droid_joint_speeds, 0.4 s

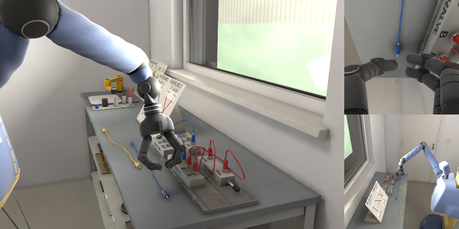R joints 139 32 -135 113 -76 18 146, 729 -314 88, 13 -30 -95, 98 20 7, 14, tips 0 -19 158, 15 17 160, -15 18 160. Torso joints 376. Base. Camera 573 -1284 538, 18 95 -27, 98 -19 -1

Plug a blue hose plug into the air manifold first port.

[-0.04, 0.07, -0.02, 0.03, 0.02, -0.07, 0.21, 0.91, 0.000, 0.000, 0.000, 0.000, 0.000, 0.000, 0.000, 0.000, 0.000, 0.000, 0.000, 0.000, 0.000]
